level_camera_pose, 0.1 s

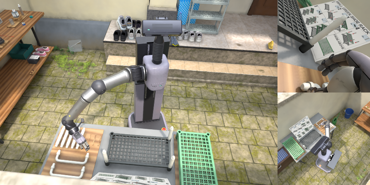R -317 1123 548, 21 94 -27, 62 -34 -70, 33, tips 13 16 105, 20 62 105, 5 63 106, -8 34 55. Base. Camera 1196, 1 74 67, 100 -2 0
R421781387521594473562466430033t500500500i500500500m500500500r500500500 B500500500

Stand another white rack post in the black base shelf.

R416780391513593467574469441034m500501500
